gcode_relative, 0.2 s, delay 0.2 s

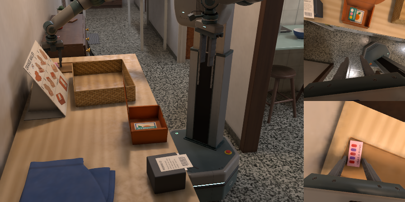R 420 -839 22, -8 -12 -99, -85 53 0, 63. L 471 252 301, 0 0 -100, -43 -90 0, 44. Base. Camera 1694 837 788, -73 -52 -45, -58 81 0

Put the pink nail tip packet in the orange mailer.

T1 G91 G1 X0.0 Y0.0 Z0.0 A0.1 B0.1 C0.0 S38.0
T2 G91 G1 X-0.3 Y0.1 Z0.1
